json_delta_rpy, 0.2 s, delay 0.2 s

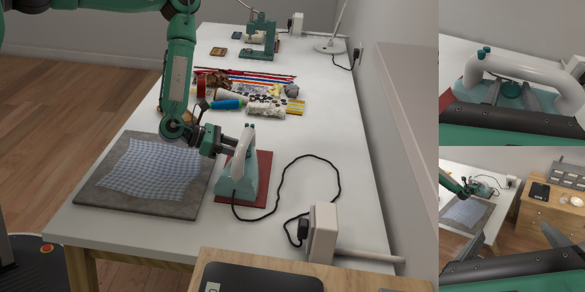R 449 -35 461, 41 69 -60, 91 -37 20, 110. L 480 647 97, 61 75 -27, 78 -63 0, 40. Camera 1315 -102 759, -68 54 -50, 60 80 4

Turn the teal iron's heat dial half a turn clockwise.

{"left": {"position": {"x": 0.2, "y": 0.9, "z": 0.5}, "rotation": {"roll": 0.1, "pitch": -0.2, "yaw": -8.7}, "grip": 0.27}}
